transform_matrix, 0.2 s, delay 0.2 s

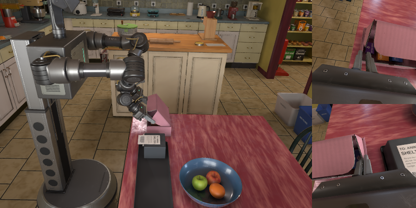R 538 -90 101, 75 3 -66, 8 -100 4, 2. L 504 119 101, 73 0 -68, -1 -100 -1, 12. Base. Camera 552 -1214 832, 0 88 -48, 100 2 3
right matrix: 0.656 0.077 0.751 0.538 0.077 -0.996 0.034 -0.090 0.751 0.036 -0.660 0.101; gripper: 0.002
left matrix: 0.683 -0.014 0.730 0.504 -0.019 -1.000 -0.002 0.119 0.730 -0.013 -0.683 0.101; gripper: 0.012
base: 0.000 0.000 0.000

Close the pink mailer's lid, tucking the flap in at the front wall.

right matrix: 0.654 0.076 0.753 0.538 0.079 -0.996 0.032 -0.090 0.752 0.039 -0.658 0.101; gripper: 0.001
left matrix: 0.792 0.017 0.610 0.509 0.092 -0.992 -0.092 0.154 0.603 0.129 -0.787 0.121
